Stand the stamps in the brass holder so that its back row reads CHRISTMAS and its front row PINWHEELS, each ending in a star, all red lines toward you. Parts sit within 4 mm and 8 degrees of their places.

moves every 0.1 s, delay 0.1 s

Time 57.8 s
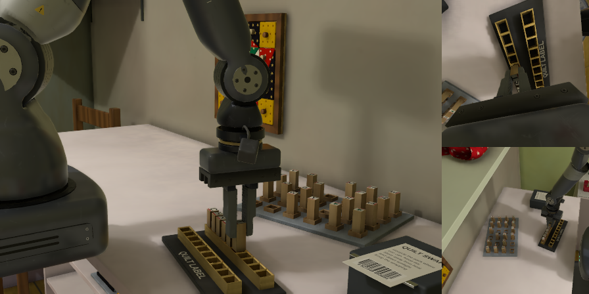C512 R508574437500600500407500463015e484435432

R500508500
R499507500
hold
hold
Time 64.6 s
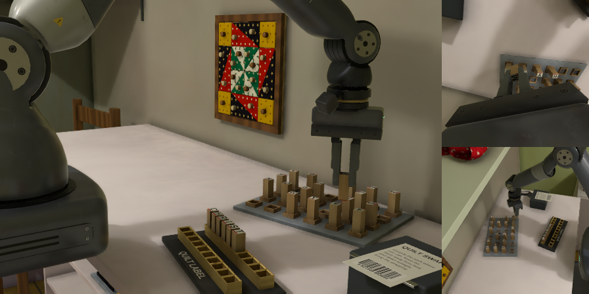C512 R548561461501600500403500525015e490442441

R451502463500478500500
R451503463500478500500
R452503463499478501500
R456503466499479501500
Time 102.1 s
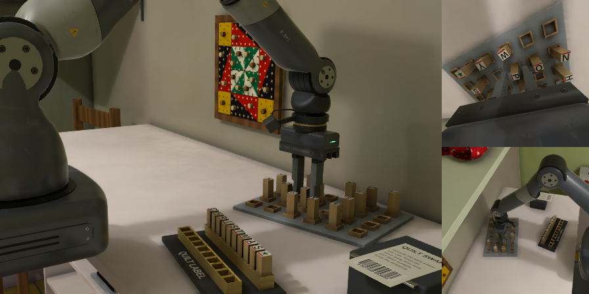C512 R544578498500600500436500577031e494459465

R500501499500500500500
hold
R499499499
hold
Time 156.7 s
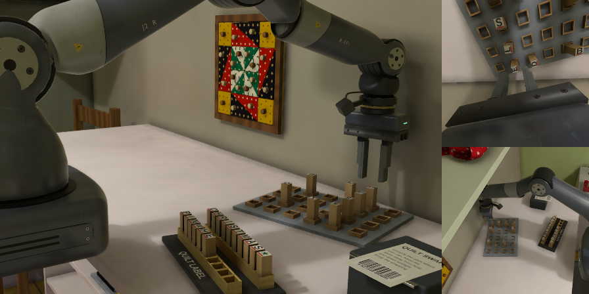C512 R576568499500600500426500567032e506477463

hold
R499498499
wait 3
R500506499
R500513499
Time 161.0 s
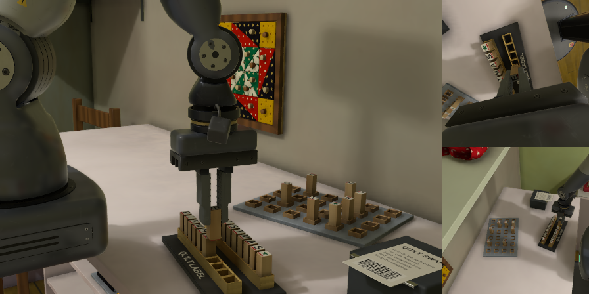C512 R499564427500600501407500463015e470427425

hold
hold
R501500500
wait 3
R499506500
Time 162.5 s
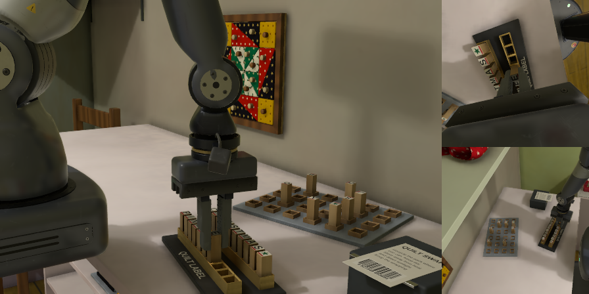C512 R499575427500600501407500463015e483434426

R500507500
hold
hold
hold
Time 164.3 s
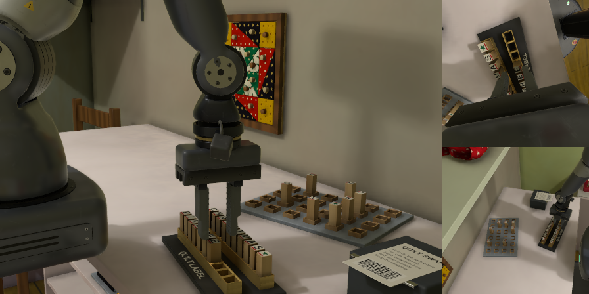C512 R504568431500600500404500471032e476430428

R533499531500519500500
R539500536500521500500
R543500539500522500500
R543500539500522499500
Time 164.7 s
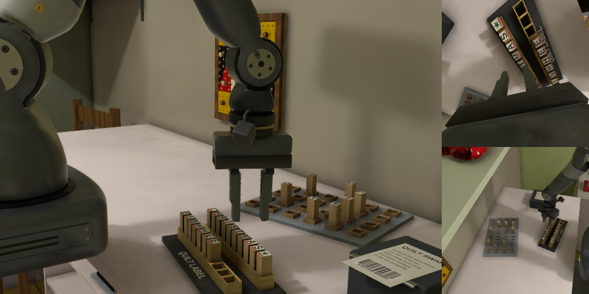C512 R520568446499600500400499501032e482435436

R543500540500522499500
R544500541501523500500
R543500540501523500500
R543500539500522499500
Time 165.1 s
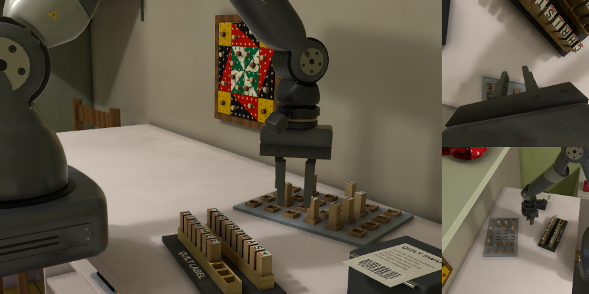C512 R539568464499600500406499534032e490443445

R543500539500522499500
R543500539501522500500
R541500537501522500500
R537500534500521499500
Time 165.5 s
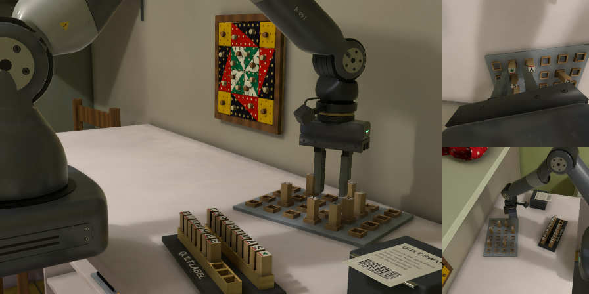C512 R557568480499600500422499563032e498456454

R530499528500518499500
R521499520501513499500
R515499513501508499500
R508499506500504499500
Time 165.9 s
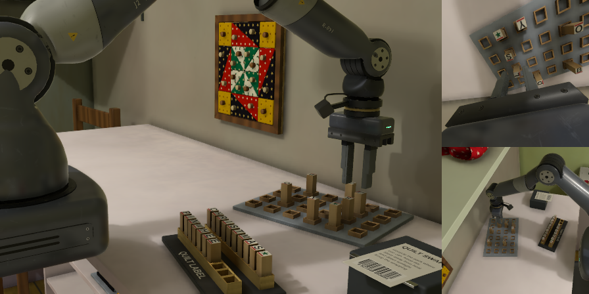C512 R567568490499600500437500577032e503465458

R503499502500502500500
R500499500
hold
hold
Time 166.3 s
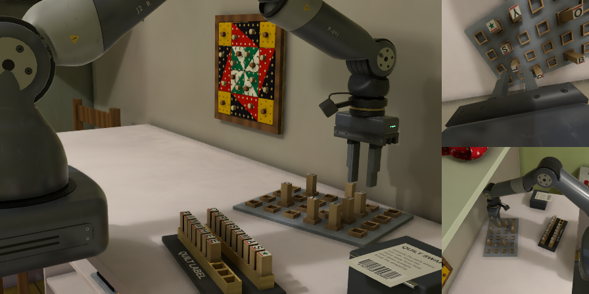C512 R568568491499600500438500578032e503467459

hold
R499499499
hold
R499499499
hold
R499499499
hold
R499500499
R500506499500498500500
R500513499500497500500
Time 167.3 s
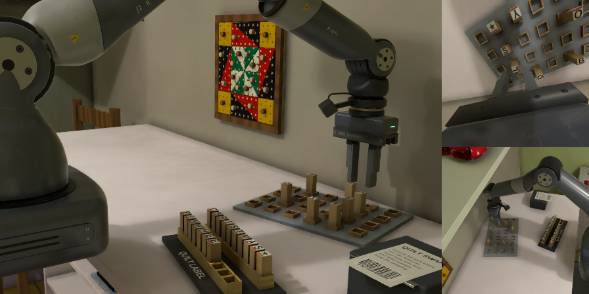C512 R568569490499600500438500578032e503467459

R500517499
R499518499
R499513500
R499509500500500499468
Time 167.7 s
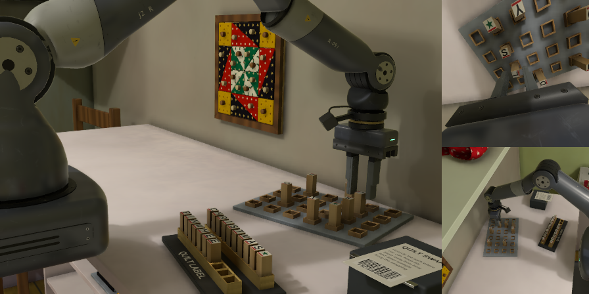C512 R568577490499600500436500577032e505471460

hold
R499501499
hold
hold
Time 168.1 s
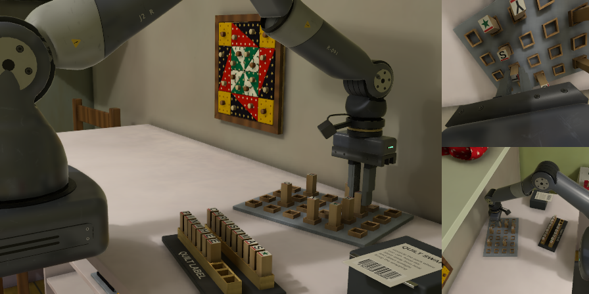C512 R568578491500600500436500577016e505471460

hold
R499499499500498500500
R499499499500492500500
R500498499500487500500
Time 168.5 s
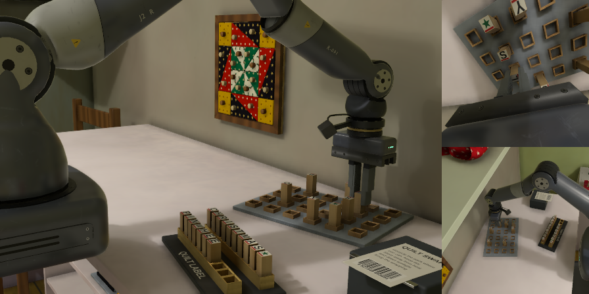C512 R568578490500600500432500573015e505471460

R500493499500490500500
R500486499
R499478500
R498472499
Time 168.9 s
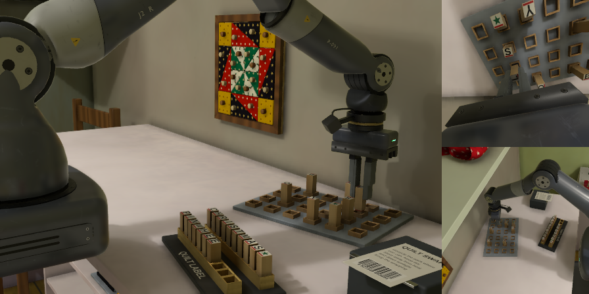C512 R568572490500600500426500567015e504468459

R496471496500498500500
R492474492500496501500
R485483484500492501500
R478491477500489500500
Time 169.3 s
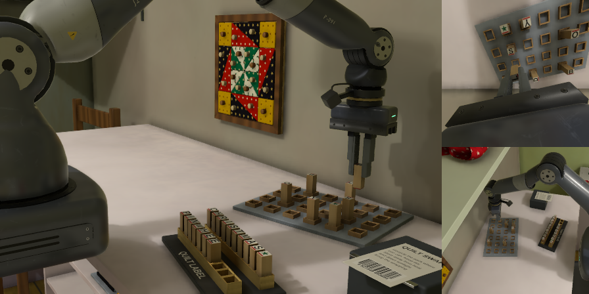C512 R563562486500600500420500560015e500459456

R470496469500485500500
R464498463500482500500
R459499458500481500500
R458499457500481500500
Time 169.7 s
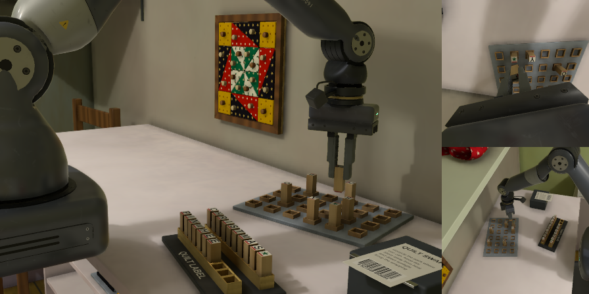C512 R550561472500600500409500541015e492446448

R458499457500481500500
R458499457500481501500
R457500456500481501500
R457501456500481500500
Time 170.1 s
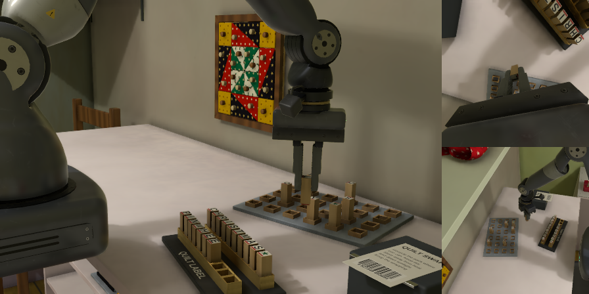C512 R532561453500600501401500513015e483436438

R458501457499481500500
R458502458499481500500
R459503459500481501500
R462504461500482501500
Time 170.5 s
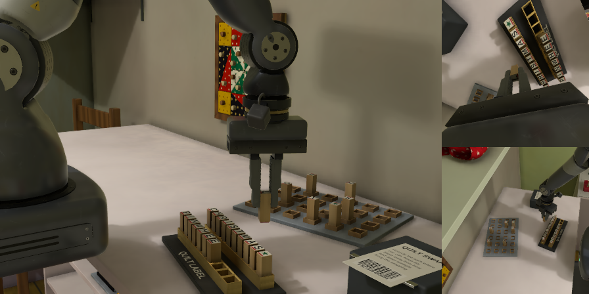C512 R512563433500600501402500481015e475429429

R468504467499484500500
R474503473499486500500
R483502482500490500500
R490501490500495500500
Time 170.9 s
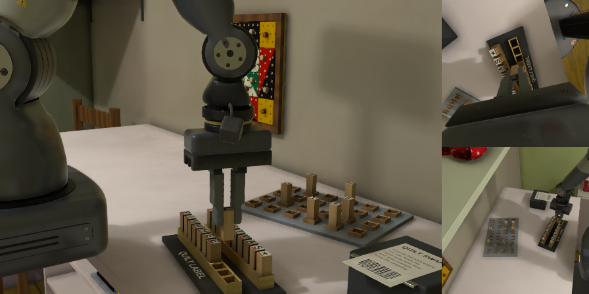C512 R502564423500600501406500465015e471427423

R495500495
hold
hold
R500500500500499500500
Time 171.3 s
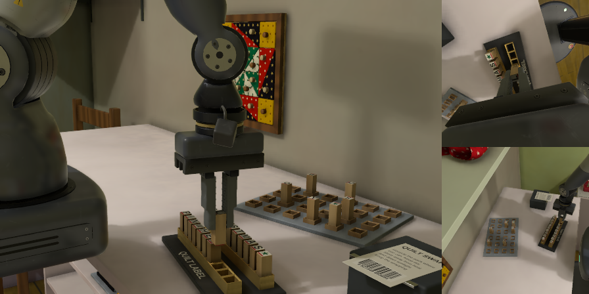C512 R501564422500600500407500463015e471427422

R500500500
R500500500500500500500
R500501500
R500507500
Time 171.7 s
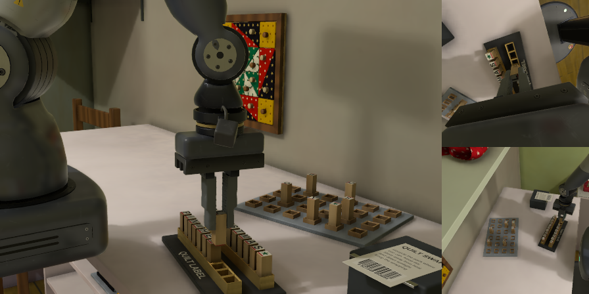C512 R501565422500600500407500463015e471427422

R500513500
R500517500
R500516500
R500513500
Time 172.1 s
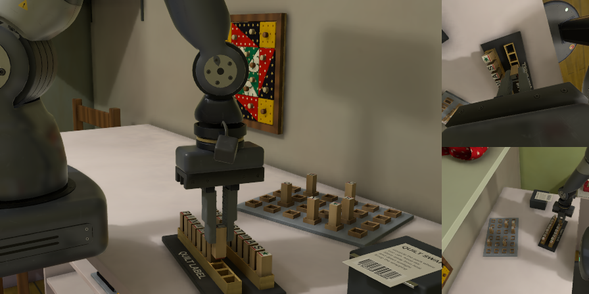C512 R501571422500600500407500463015e479431422

R500509500
R499508500
R499508499
R499509499
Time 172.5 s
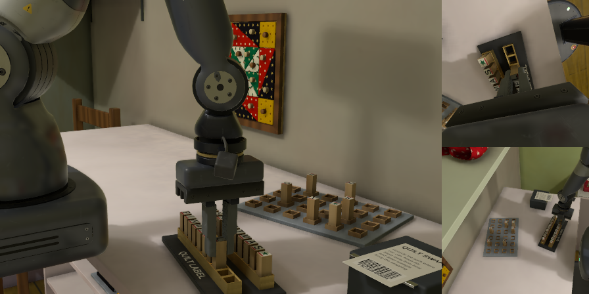C512 R501576422500600501407500463015e483434422

R499508500
hold
hold
hold
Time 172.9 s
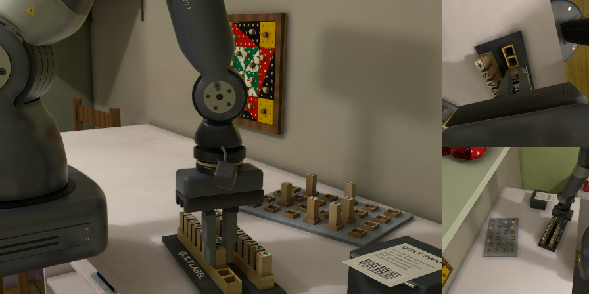C512 R501577422500600500407500463015e485436422

hold
R500500500500500500517
hold
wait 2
R499499499
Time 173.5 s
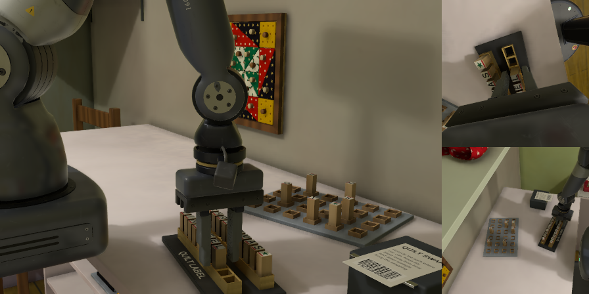C512 R501577422500600500407500463032e485436423

R499494499
R500487500
R503481503500499500500
R506479507
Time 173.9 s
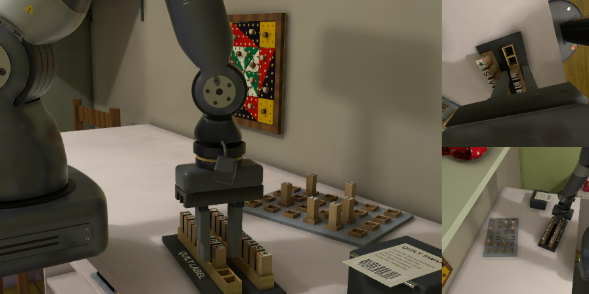C512 R501573422500600500407500463032e480432423

R513484514500497500500
R521492521500496500500
R530498529500494500500
R536500536500493500500
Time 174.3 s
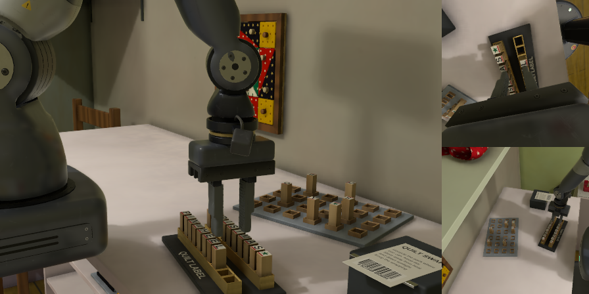C512 R510568431500600500410500457032e478431428

R541500542500493500500
R542500543501493500500
R543500544501492500500
R544500544500492500500
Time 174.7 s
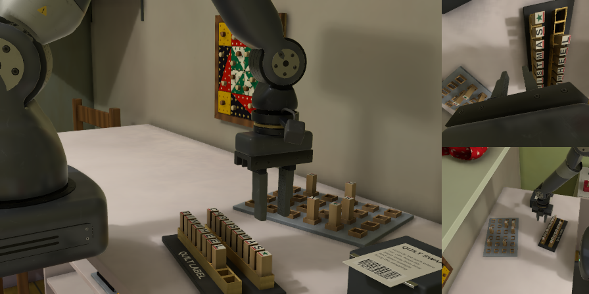C512 R528568450500600500415500447032e486438438

R544500545500492500500
R543500544501492500500
R542500542501492499500
R540500539501493499500
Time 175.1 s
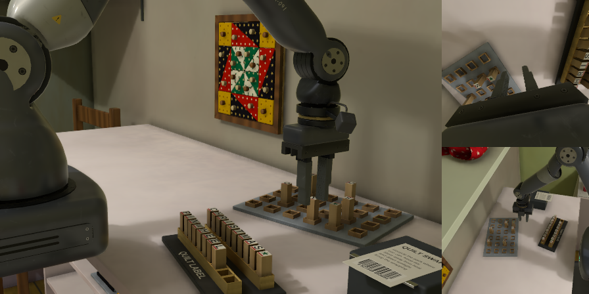C512 R547568469499600500422499437032e494448448

R534500534500494499500
R527500527500495500500
R517499518501496500500
R510499510501498499500
